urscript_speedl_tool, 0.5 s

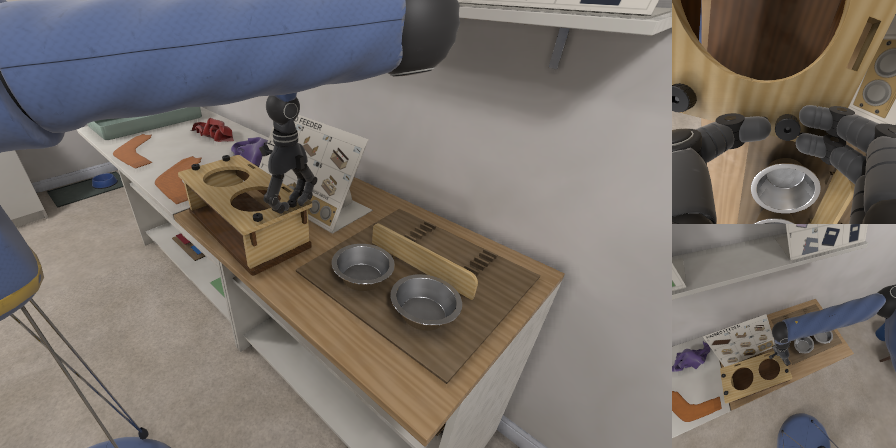R -118 530 875, 1 100 0, 60 -1 80, 25, tips 0 -24 158, 15 24 160, -15 23 160. Base. Camera 685, 0 56 83, 100 0 0

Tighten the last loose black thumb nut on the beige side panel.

speedl(in_tool([-0.006, 0.001, 0.000, 0.00, 0.02, -1.80]), a=5)
rq_move(211)
set_thumb([0.000, 0.000, 0.000])
set_index([0.000, 0.000, 0.000])
set_middle([0.000, 0.000, 0.000])
set_base([0.000, 0.000, 0.000])
